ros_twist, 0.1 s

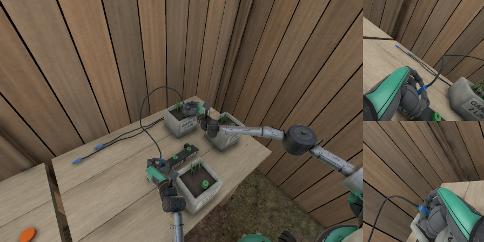R 840 -37 180, 88 41 -24, 42 -91 0, 1, tips 18 35 106, 19 57 107, 6 45 62, -10 43 56, -22 42 51. L 693 201 87, 61 -71 -35, -76 -65 -1, 2, tips 18 -34 106, 19 -57 107, 6 -45 62, -10 -43 56, -22 -42 50. Base. Camera 341 398 722, 54 -47 -70, -61 -79 5

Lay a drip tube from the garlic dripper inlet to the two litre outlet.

right_twist: {linear: {x: 0.000, y: 0.000, z: 0.000}, angular: {x: 0.00, y: 0.00, z: 0.00}}
right_gripper: {position: 0.000}
right_thumb: {thumb_x: 0.000, thumb_y: 0.000, thumb_z: 0.000}
right_index: {index_x: 0.000, index_y: 0.000, index_z: 0.000}
right_middle: {middle_x: 0.000, middle_y: 0.000, middle_z: 0.000}
right_ring: {ring_x: 0.000, ring_y: 0.000, ring_z: 0.000}
right_little: {little_x: 0.000, little_y: 0.000, little_z: 0.000}
left_twist: {linear: {x: 0.000, y: 0.000, z: 0.000}, angular: {x: 0.00, y: 0.00, z: 0.00}}
left_gripper: {position: 0.000}
left_thumb: {thumb_x: 0.000, thumb_y: 0.000, thumb_z: 0.000}
left_index: {index_x: 0.000, index_y: 0.000, index_z: 0.000}
left_middle: {middle_x: 0.000, middle_y: 0.000, middle_z: 0.000}
left_ring: {ring_x: 0.000, ring_y: 0.000, ring_z: 0.000}
left_little: {little_x: 0.000, little_y: 0.000, little_z: 0.000}
cmd_vel: {linear: {x: 0.000, y: 0.000}, angular: {z: 0.00}}
